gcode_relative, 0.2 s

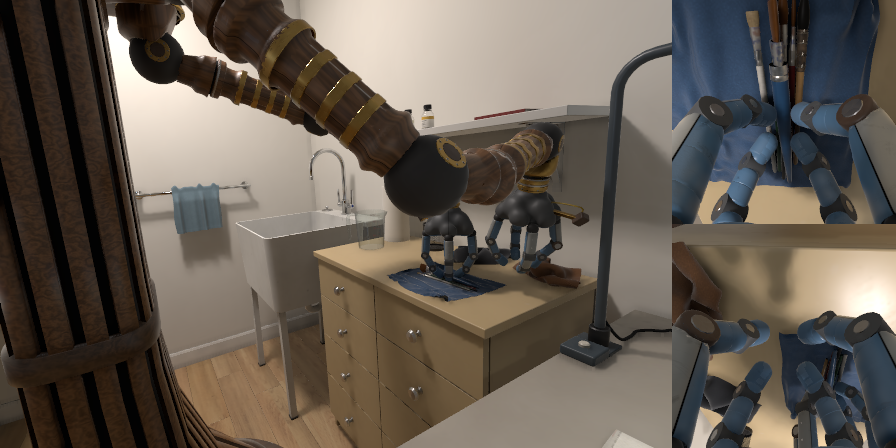R 763 -309 229, 10 20 -97, -70 71 8, 44, tips 0 -32 179, 31 0 178, 0 32 178, -32 0 179. L 694 -156 175, 0 0 -100, 74 67 0, 26, tips 0 23 179, 23 -1 178, 1 -22 178, -23 1 178. Base. Camera 0 -781 494, 48 86 -18, 86 -50 -7

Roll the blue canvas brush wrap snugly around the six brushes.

T1 G91 G1 X0.0 Y0.0 Z0.0 A0.0 B0.0 C0.0 S45.4
T1 M100 (thumb) 0.0 -1.0 0.0
T1 M100 (index) 2.0 0.0 -0.1
T1 M100 (middle) 0.0 0.9 0.0
T1 M100 (ring) -0.9 0.0 0.0
T2 G91 G1 X0.0 Y0.0 Z0.0 A0.0 B0.0 C0.0 S28.6
T2 M100 (thumb) 0.0 2.5 -0.2
T2 M100 (index) 2.0 0.1 0.8
T2 M100 (middle) 0.0 -2.0 0.5
T2 M100 (ring) -1.6 0.1 0.5
